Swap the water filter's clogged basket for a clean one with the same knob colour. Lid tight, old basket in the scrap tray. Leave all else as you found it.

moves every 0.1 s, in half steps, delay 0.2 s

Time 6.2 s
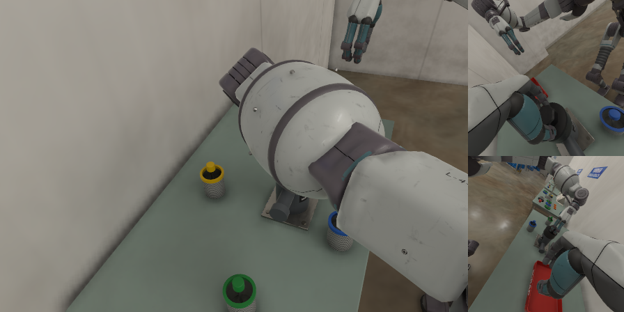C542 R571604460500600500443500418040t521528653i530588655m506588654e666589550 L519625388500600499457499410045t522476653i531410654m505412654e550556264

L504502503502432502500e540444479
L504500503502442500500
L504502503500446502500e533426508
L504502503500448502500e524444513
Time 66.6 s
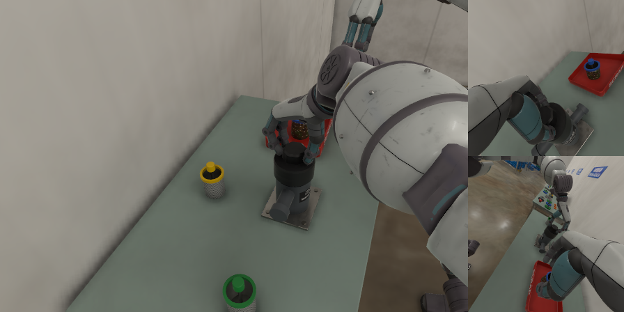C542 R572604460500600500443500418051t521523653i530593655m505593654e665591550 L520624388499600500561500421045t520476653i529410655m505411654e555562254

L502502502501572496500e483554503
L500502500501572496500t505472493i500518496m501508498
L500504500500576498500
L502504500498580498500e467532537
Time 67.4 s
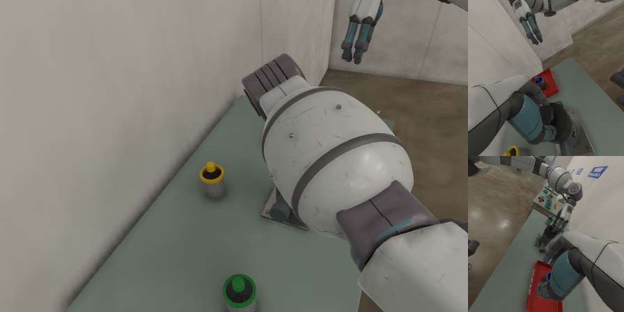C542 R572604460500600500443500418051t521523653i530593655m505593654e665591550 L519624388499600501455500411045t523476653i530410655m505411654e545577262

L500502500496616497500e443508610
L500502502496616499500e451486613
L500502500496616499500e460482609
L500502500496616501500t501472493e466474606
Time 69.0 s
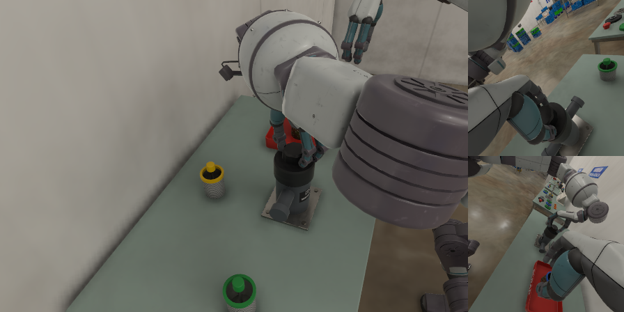C542 R572604460500600500443500418051t521523653i530593655m505593654e665591550 L519625388500600501434500576047t523477653i530408655m505410654e533555307

L500498500500472500500t501501500i500499500m500499500
L500498500500452502500t501502500i500498500m500498500e505494483
L500498498500424500500t500505500i499494500m500494500
L500496498500400500500t499504500i500495500
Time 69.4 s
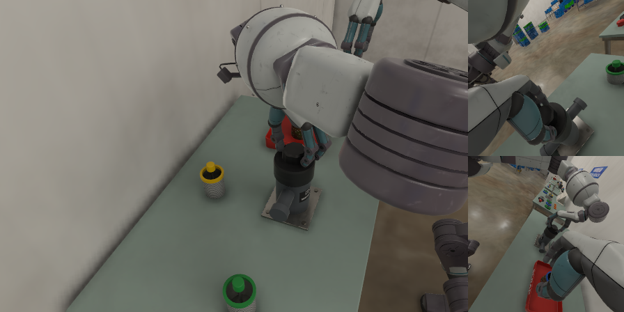C542 R572604460500600500443500418051t521523653i530593655m505593654e665591550 L519624388500600500421500561051t523478653i530406655m505408654e534552306

L501498496500388500500i500498500e515518417
L502500498502384500500e518536402
L504500499502384500500t499500500e525548387
L502500498502384498500e538532383
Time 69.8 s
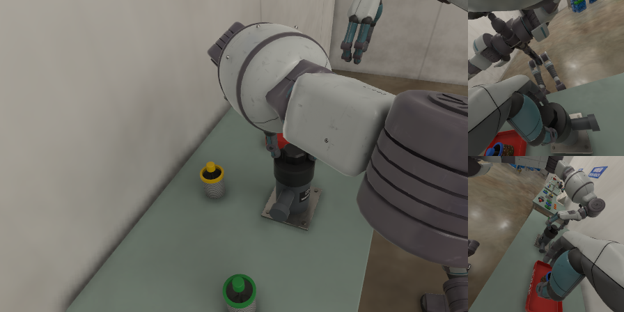C542 R571604460500600500443500418051t521523653i530593655m505593654e665591550 L519624388499600499400499490060t522482653i530402655m505402654e536555291

L500498498504384501500e553498388
L502500500504384501500e561480397
L504498501504392501500
L502498500504402501500e559460434
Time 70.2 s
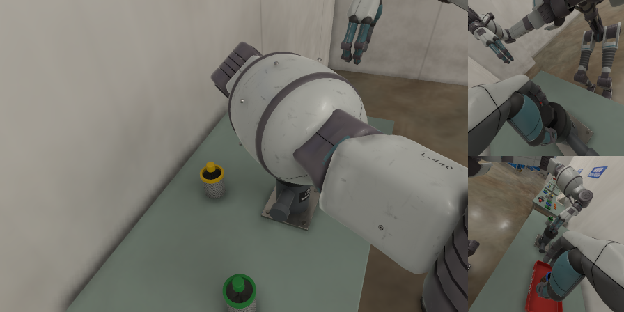C542 R571604460500600500443500418051t521523653i530593655m505593654e665591550 L519624388500600498440498420060t522482653i530402655m505402654e546557270

L502498500504414501500
L502496500504430503500e546446472
L502498500502442502500
L500498500500448502500e534434504
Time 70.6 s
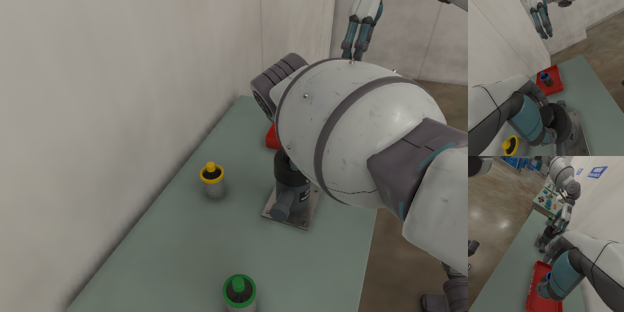C542 R572604460500600500443500418051t521523653i530593655m505593654e665591550 L520624388501600500498500400060t522482653i530402655m505402654e556547260

L502500500500448502500e528448503
L502500500500448502500e517476497
L500500500500446502500e507496495
L498500500500446502500e500502498
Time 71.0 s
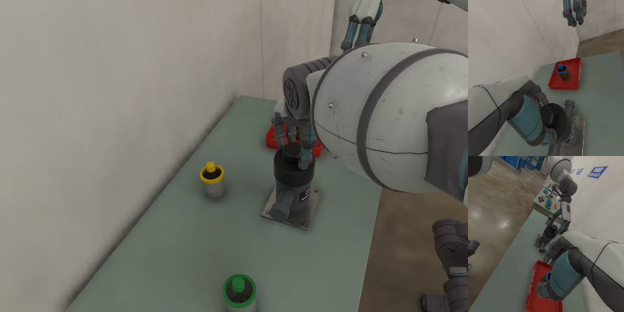C542 R572604460500600500443500418051t521523653i530593655m505593654e665591550 L520624388501600499536499407060t522482653i530402655m505402654e561538260

L500500502500444502500e492512501
L500500502500438502500e481524505
L500500502500430502500e469534515
L498500502500424502500e456542527
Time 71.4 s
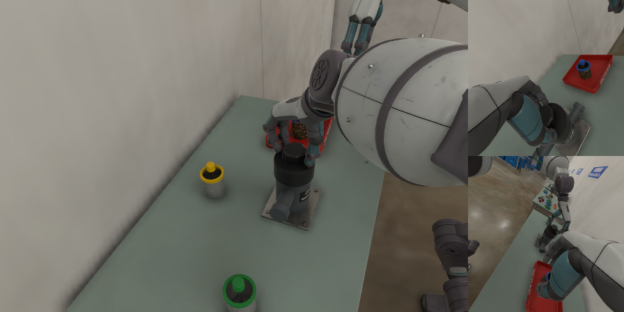C542 R572604460500600500443500418051t521523653i530593655m505593654e665591550 L520624388501600500574499433060t522482653i530402655m505402654e560540260

L498502502498412502500e438552548
L498500500498400502500e433536577
L500502502498390502500
L500500502498386502500
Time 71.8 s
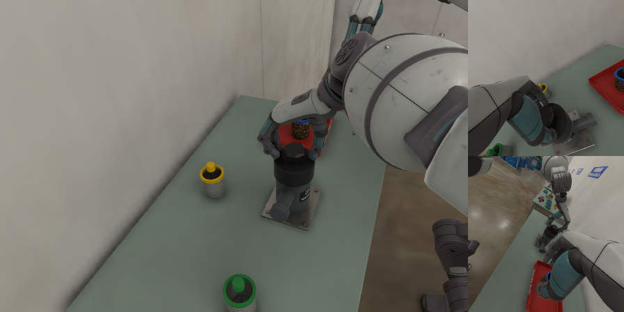C542 R572604460500600500443500418051t521523653i530593655m505593654e665591550 L519624388501600501599499483060t522482653i530402655m505402654e549549269

L502502502496384501500e455466632
L500502500494384499500e470456631
L500502498494384499500e478464620
L500500498494386499500e484478601
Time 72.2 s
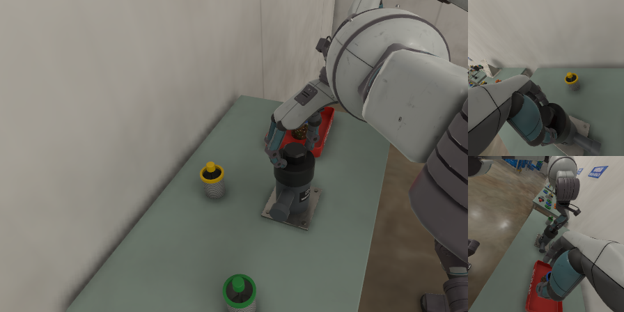C542 R572604460500600500443500418051t521523653i530593655m505593654e665591550 L519624389500600502580499561060t522482653i530402655m505402654e540543293

L502500500496418499500e491484570
L500500500496462499500
hold
L502500498
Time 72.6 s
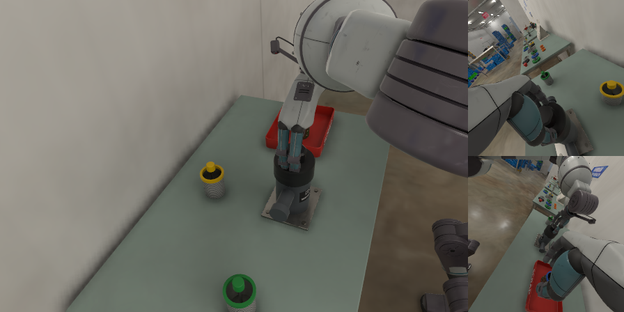C542 R571604461500600500443500418051t521523653i530593655m505593654e665591550 L519624389499600501534500594060t522482653i530402655m505402654e539540307

hold
hold
L500500500500502498500t500497500i500503500m500502500
L500500500500504500500t500495500i500506500m500505500
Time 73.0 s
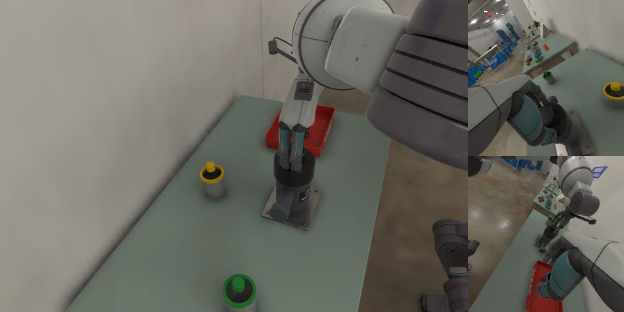C542 R572604460500600500443500418051t521523653i530593655m505593654e665591550 L519624388500600500534500594060t522482653i530402655m505402654e538540307

L500500500500504500500t500495500
L500502500500504500500t500496500i500506500m500505500
L500502500500506500500t500496500i500501500m500505500
L500500500500510500500t500501500m500505500
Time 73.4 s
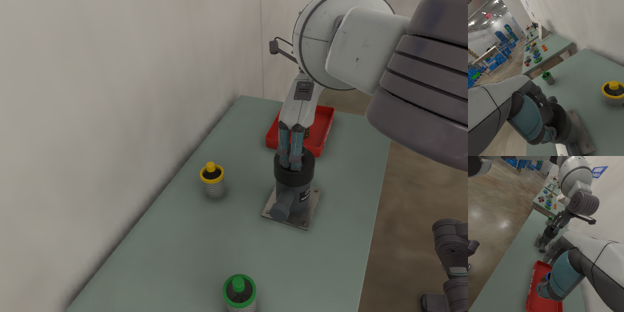C542 R572604460500600500443500418051t521523653i530593655m505593654e665591550 L519625388500600500536500593050t522478653i530407655m505408654e539540307

L502500500500528500500t500496499i500505499m501501500
L500502500500550500500t500485498i500512498m501503499e510494469
L500502502500580498500t501475495i500518496m501506498
L500502502502602498500t501473494i499519496m500508498e522506413
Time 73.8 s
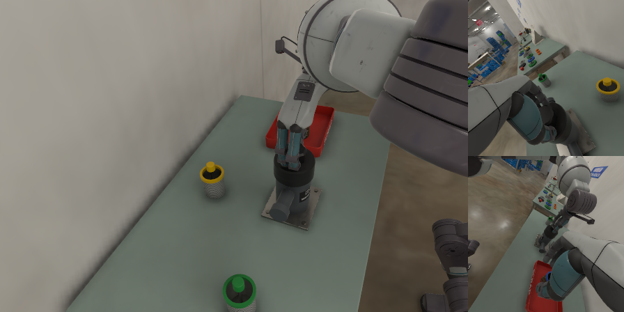C542 R571604460500600500443500418051t521523653i530593655m505593654e665591550 L519625388500600500554500584047t522477653i530409655m506410654e539539303

L502502500502612498500t502473493i499520495m500510497e521536386
L502502500502614500500e522564370
L502502500502612498500t503473494
L502502500502606498500m501509498e540560373
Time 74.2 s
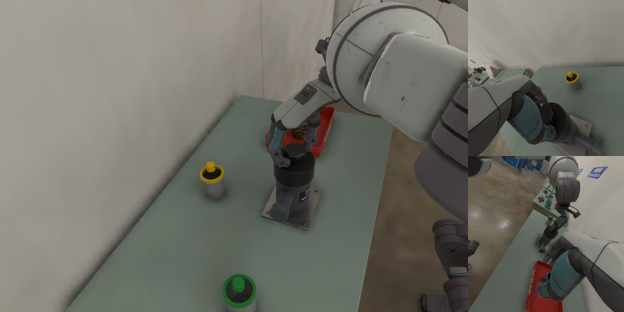C542 R572604460500600500443500418051t521523653i530593655m505593654e665591550 L519625389500600499597501523045t521475653i530410655m505410654e543545283

L502502500503600496500
L502502500503594496500e541548408
L500502500505588497500
L502502500503580496500e528532446
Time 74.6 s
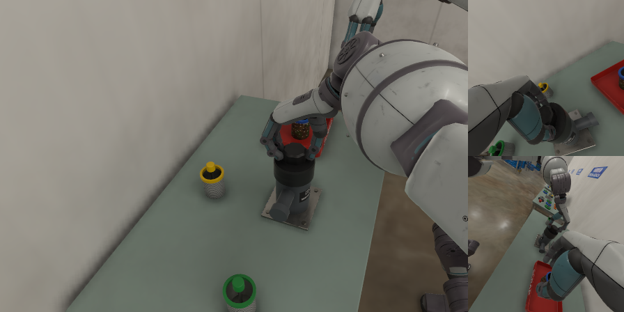C542 R572604460500600500443500418051t521523653i530593655m505593654e665591550 L519625388499600498588500453045t521476653i530410654m505410654e551556261

L500502500503574496500
L502502500500572498500
L500502500500570498500
L500502502500570498500e486552499
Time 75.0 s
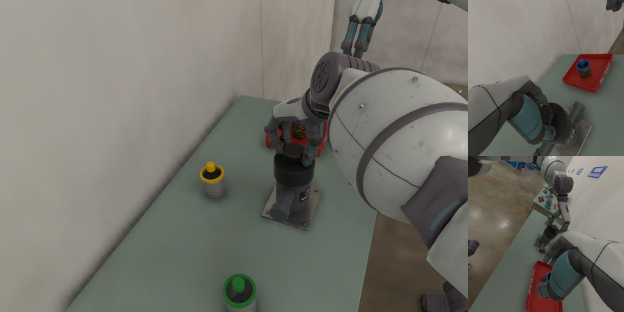C542 R572604460500600500443500418051t521523653i530593655m505593654e665591550 L520625388499600500550500413045t522476653i530410654m505411654e555563253

L500502500501570496500
L500502500501574496500
L500502500498578498500e467528537
L502502500498582498500
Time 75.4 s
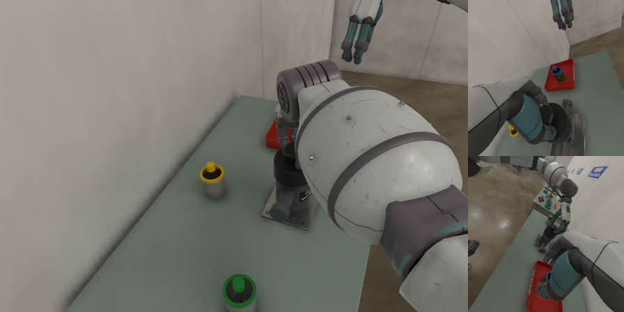C542 R571604460500600500443500418051t521523653i530593655m505593654e665591550 L520625388499600500501500400045t522476653i530410654m505411654e552573254

L500502500498592498500
L500502500498604498500e444522583
L500502500498612500500
L500502502498616500500e444508608
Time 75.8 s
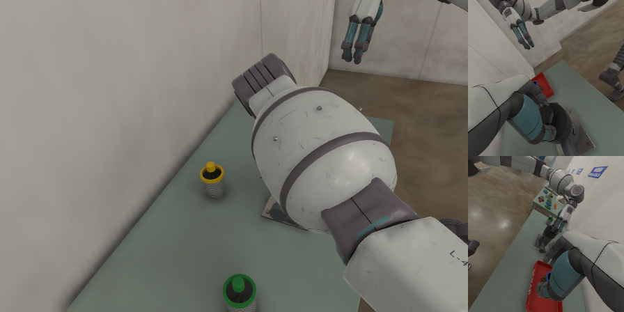C542 R572604460500600500443500418051t521523653i530593655m505593654e665591550 L520625388499600501441500420045t522476653i530410654m505411654e543578266

L498502502496616499500e449494615
L498502502496616499500e457484610
L498502502496616499500t500472493i500519496e466472606
L498502502496616501500e478436598
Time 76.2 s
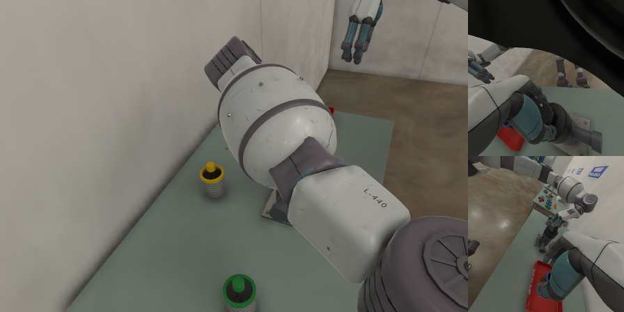C542 R572604460500600500443500418051t521523653i530593655m505593654e665591550 L519625388500600502401500489045t523476653i530410654m505411654e533578287

L497502504496616501500e495392593
L497502504496614501500e511368583
L498500502495580503500e514402559
L498500500495536503500
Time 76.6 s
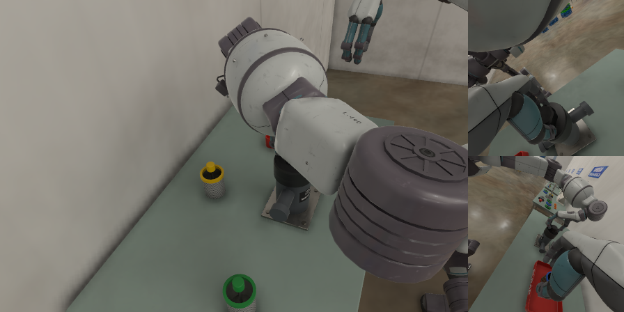C542 R572604460500600500443500418051t521523653i530593655m505593654e665591550 L519625388501600502424500565045t523475653i531410655m506411654e532560304

hold
hold
L500500500500498502500t499477495i499517496m501507498
L500500500500496502500t500490499i499507499m500503499
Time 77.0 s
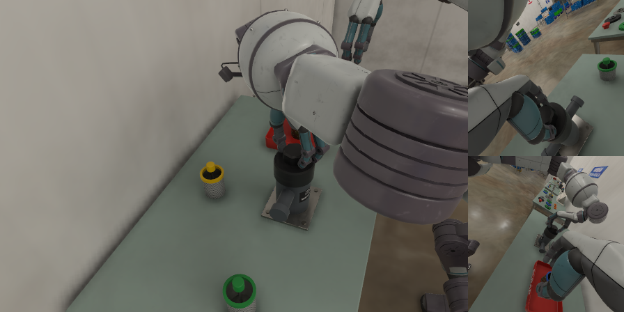C542 R571604460500600500443500418051t521523653i530593655m505593654e665591550 L519625388501600500435500576045t522475653i531410655m505410654e532555307

L500500500500492502500t501500500i500499500m499500500
L500500500500488502500t501500500m500499500e502494500
L500498500500472500500t501500500i500499500
L500498500500450500500t501500500m500499500e503500484
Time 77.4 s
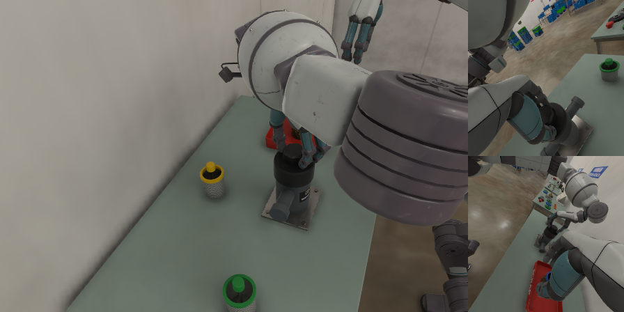C542 R571604460500600500443500418051t521523653i530593655m505593654e665591550 L519625388500600500431500573048t522477653i531408655m505409654e533554307

L500498498500422500500t501502500i500498500m500498500e506502465
L500498498500400500500t501505500i500494500m500494500e512502443
L500498498500388500500t499505500i499494500e520500422
L502498498502386500500t499503500i499497500e522524402
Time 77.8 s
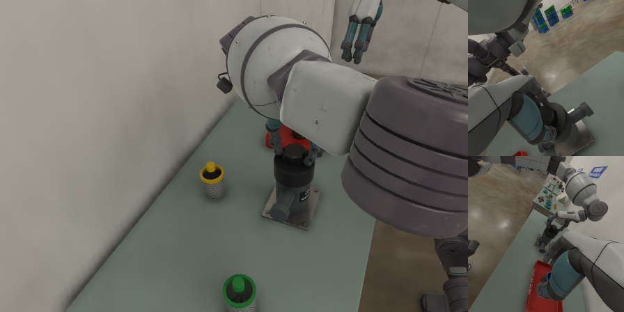C542 R571604460500600500443500418051t521523653i530593655m505593654e665591550 L519625388500600499405500530054t523480653i531405655m505406655e534554300

L504498499502388500500t499500500e524546391
L502502498502388500500
L500500500502386500500
L502498500504388501500e555496398
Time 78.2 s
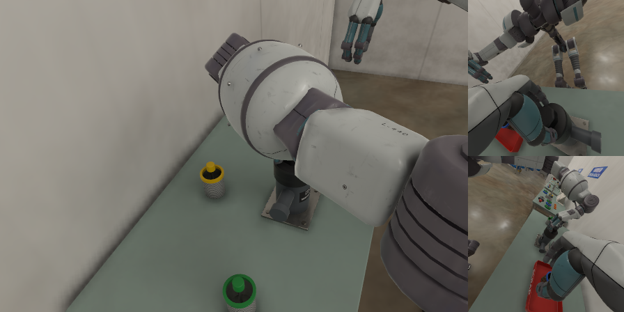C542 R571604460500600500443500418051t521523653i530593655m505593654e665591550 L519625388499600498412499452060t522482653i530402655m506403655e539560280

L502498500504394501500e559480409
L502498500504402501500e560462426
L502498500504412503500
L502498500502422502500
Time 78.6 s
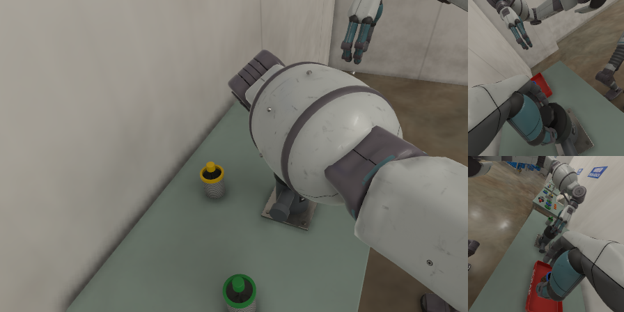C542 R572604460500600500443500418051t521523653i530593655m505593654e665591550 L520625388501600498470499405059t522482653i530402655m506403655e551555263

L502498502502430502500e544434484
L500500502502434502500
L502500500502440502500e533434506
L502500500500444502500e518464503
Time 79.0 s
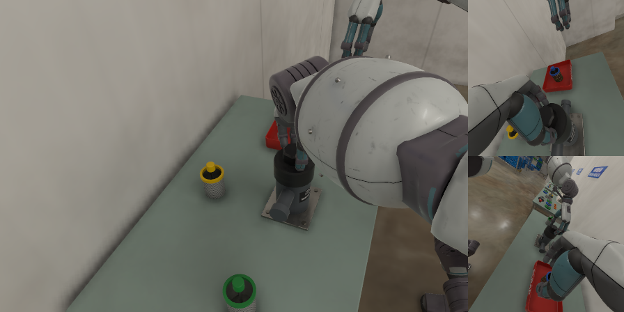C542 R571604460500600500443500418051t521523653i530593655m505593654e665591550 L519625388501600499522499403059t522482653i530402655m506403655e559542259

L500500500500446502500e506488501
L498500500500444502500e496506501
L500500500500438502500e485522503
L500500500499432504500e472536509
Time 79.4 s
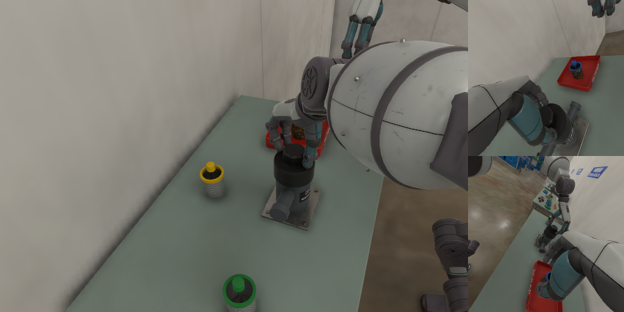C542 R572604460500600500443500418051t521523653i530593655m505593654e665591550 L520625389501600500559499419059t522482653i530402655m506403655e561538260

L500500502497428504500e459540523
L498500502498416502500e443550544
L498502502498402502500e432544571
L498502502498392502500e433516600
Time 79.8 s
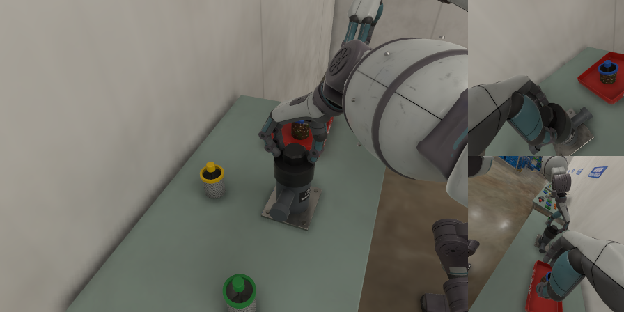C542 R572604460500600500443500418051t521523653i530593655m505593654e665591550 L520625388501600500592499460059t522482653i530402655m506403655e553547264

L500502502496388501500
L500500502496388501500
L500502500495394503500
L500502500494428501500
